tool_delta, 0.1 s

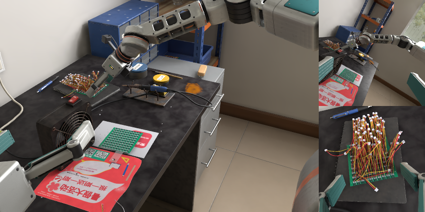R -217 597 1067, -56 79 26, 42 0 91, 114. L -177 322 426, 25 7 97, 93 -28 -22, 144. Camera 629, 0 54 84, 100 -1 0

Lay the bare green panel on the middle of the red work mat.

R496492458501500499500 L500500500
